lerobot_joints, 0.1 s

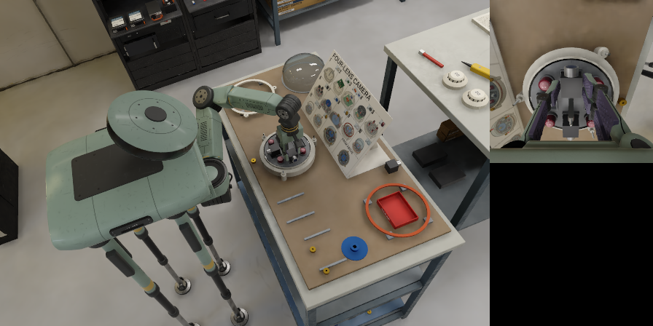R joints -79 105 63 125 61 102 36, 556 70 92, 0 0 -100, -100 -2 0, 40. Torso joints 597. Base. Camera 236 -816 1312, 9 60 -80, 93 -33 -14
{"j1.pos": -78.8, "j2.pos": 105.3, "j3.pos": 62.6, "j4.pos": 125.2, "j5.pos": 61.2, "j6.pos": 102.3, "j7.pos": 35.8, "grip.pos": 33, "t1.pos": 596.5, "forward.pos": 0.0, "left.pos": 0.0, "turn_left.pos": 0.0}

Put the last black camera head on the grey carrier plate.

{"j1.pos": -78.8, "j2.pos": 105.3, "j3.pos": 62.6, "j4.pos": 125.1, "j5.pos": 61.1, "j6.pos": 102.3, "j7.pos": 35.8, "grip.pos": 40, "t1.pos": 596.5, "forward.pos": 0.0, "left.pos": 0.1, "turn_left.pos": 0.0}
